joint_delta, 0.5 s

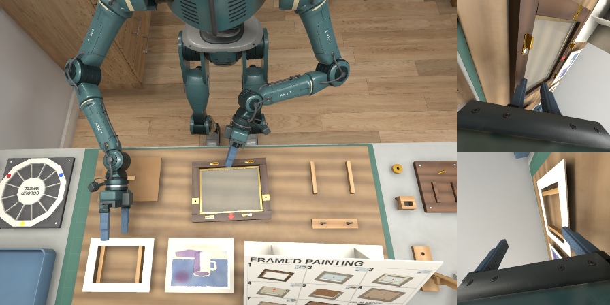R joints 41 41 -57 77 -23 -26 -3, 688 -297 109, 97 2 -24, -24 1 -97, 110. L joints 27 30 -62 116 1 -62 -23, 457 30 64, 71 -33 -62, 67 4 74, 28. Torso joints 427. Base. Camera 746 76 923, -35 -5 -94, -1 100 -5

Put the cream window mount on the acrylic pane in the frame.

R489486512477474515512500 L512509502522515472487500 B500500500
